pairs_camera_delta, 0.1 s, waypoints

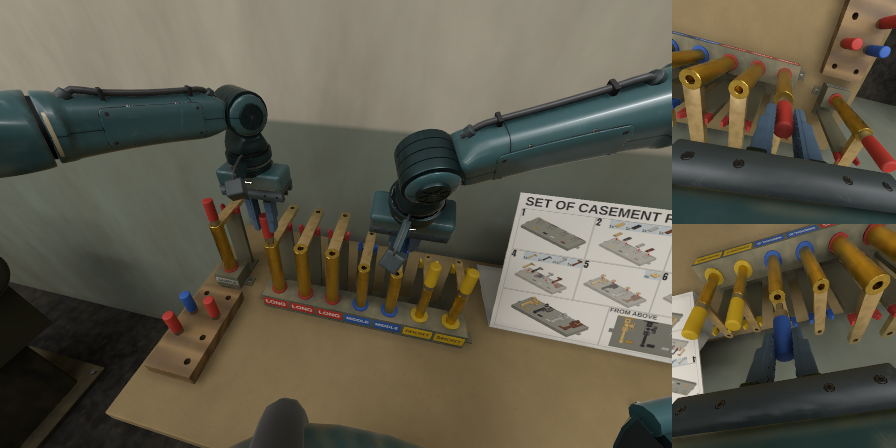R 115 32 479, 9 44 89, -97 -15 17, 20. L -134 0 527, 2 76 65, -97 -14 18, 20. Base. Camera 576, 0 -77 -64

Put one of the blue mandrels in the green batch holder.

R: position x=+0 y=+0 z=-1 grip=-20 | L: position x=+0 y=+7 z=+6 rotation rx=+0.3 ry=+0.0 rz=+0.2 grip=+15 | base forward=+0 left=+0 turn_left=+0.0
